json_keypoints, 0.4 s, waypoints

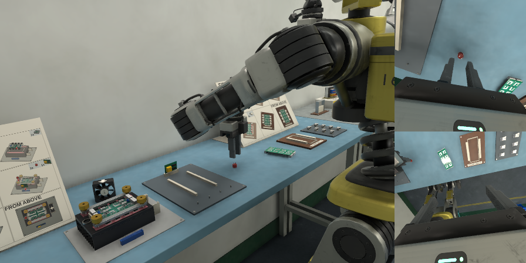R 298 -286 362, 0 0 -100, 0 -100 0, 110. L 413 -3 59, -1 0 -100, 24 -97 0, 28. Base. Camera -232 709 428, 73 -62 -28, -66 -75 -7
{"right": {"points": [298.2, -285.6, 481.8, 298.2, -220.7, 361.7, 298.2, -350.7, 361.8]}, "left": {"points": [413.7, -3.0, 178.5, 418.6, -25.8, 58.4, 407.2, 20.5, 58.6]}, "base": [0.0, 0.0, 0.000]}

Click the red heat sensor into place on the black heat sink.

{"left": {"points": [414.1, -2.1, 139.4, 419.2, -24.9, 19.3, 407.5, 21.2, 19.5]}, "base": [0.1, 0.0, 0.000]}
